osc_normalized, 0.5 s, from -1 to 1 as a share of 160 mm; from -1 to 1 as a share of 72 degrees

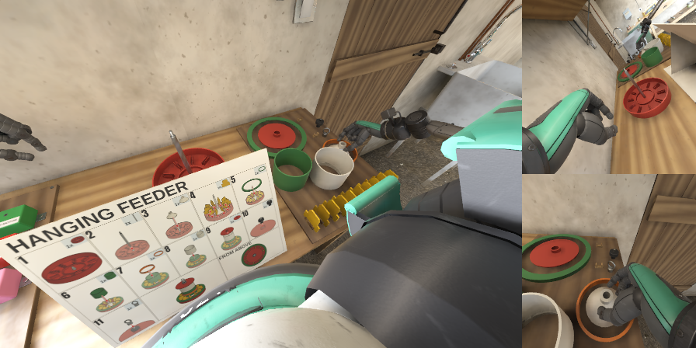R 339 -575 63, 22 46 -86, 90 -43 0, 26, tips 15 18 124, 15 75 125, 6 43 74, -10 40 66, -21 39 60. L 558 230 240, 6 -34 -94, -16 93 -34, 5, tips 15 -33 125, 16 -61 126, 6 -44 75, -10 -40 66, -22 -39 60. Base. Head -31 50. Camera 88 -40 517, 50 -33 -80, -52 -85 3

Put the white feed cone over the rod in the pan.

[-0.001, -0.003, -0.004, 0.000, 0.000, 0.014, 0.64, 0.001, 0.034, 0.000, 0.003, -0.037, -0.001, 0.000, 0.000, 0.000, 0.000, 0.000, 0.000, 0.000, 0.000, 0.000, 0.000, 0.000, 0.000, 0.000, 0.000, 0.000, 0.91, 0.000, 0.000, 0.000, 0.000, 0.000, 0.000, 0.000, 0.000, 0.000, 0.000, 0.000, 0.000, 0.000, 0.000, 0.000, 0.000, 0.000, 0.000, 0.000, 0.000]
